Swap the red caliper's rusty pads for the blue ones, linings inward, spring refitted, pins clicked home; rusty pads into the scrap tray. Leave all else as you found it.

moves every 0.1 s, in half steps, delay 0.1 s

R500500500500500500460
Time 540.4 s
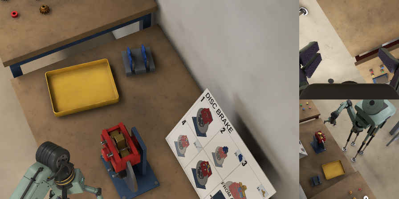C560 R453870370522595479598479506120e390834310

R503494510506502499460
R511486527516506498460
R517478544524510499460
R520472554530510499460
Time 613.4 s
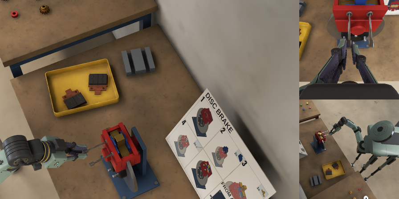C560 R450867410562572530544500410011e350888379

R502480502488498521500
R513482507492498517500
R526494513497500506500
R532500516
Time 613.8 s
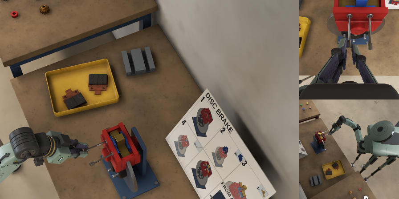C560 R453864412554580527544500410011e357877377

R532500516
R528500515
R528500513e516490500
R528500515
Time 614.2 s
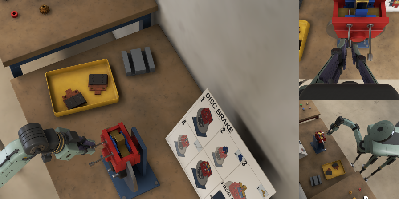C560 R458864414553580527544500410011e361875377

R530502517
R530502517
R528502515502498498510
R521502512502498498507
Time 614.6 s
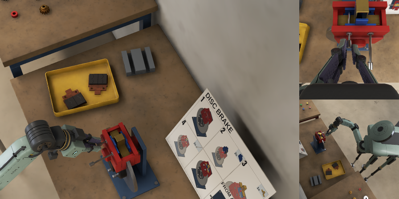C560 R463864417554580527544500410014e365874378

hold
hold
R496500498
R489498495
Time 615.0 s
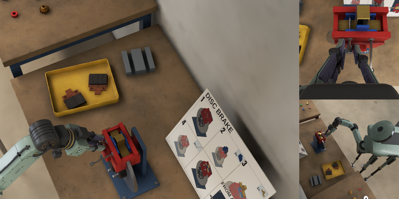C560 R464864417554580527545500411018e366874378

R479496490
R472498487
R471500489
R478500501
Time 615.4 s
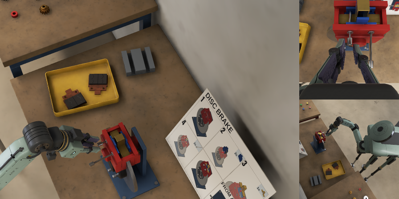C560 R459864415554579527545500411018e362876377

R485500512
R498500518
R508500517e506488499
R518500516
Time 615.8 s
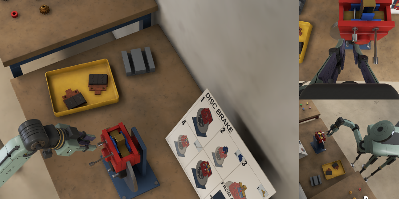C560 R458864418554579527545500411018e362876377

R522500514
R528500515500500500500
R532500516
R524500513
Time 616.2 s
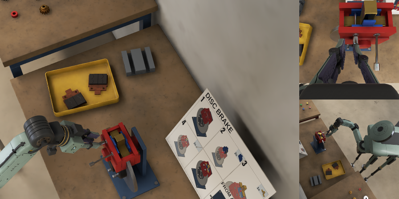C560 R461864420553581526544500410018e365873377

hold
R509500507
R502500504
R502500504
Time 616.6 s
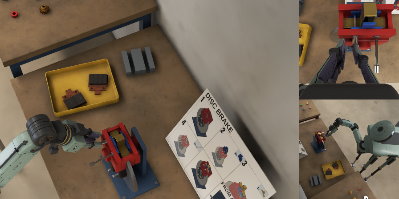C560 R461864420553581526544500410018e365873377

hold
hold
R492482499502498498506
R481464490
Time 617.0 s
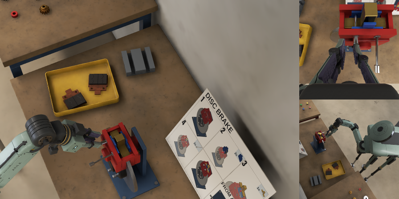C560 R460863420554580527544501410020e365873377

R475458475502500498500
R478462462502500496500
R493478442505500491500e478510499
R506492427507500487500e478526501
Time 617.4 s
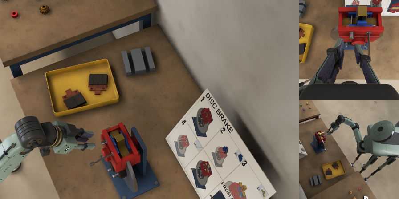C560 R456855412556578528545500410024e361872377

R508512431507500487500e480540502
R504526449503500492500e478542503
R497538470502500496500
R492542485
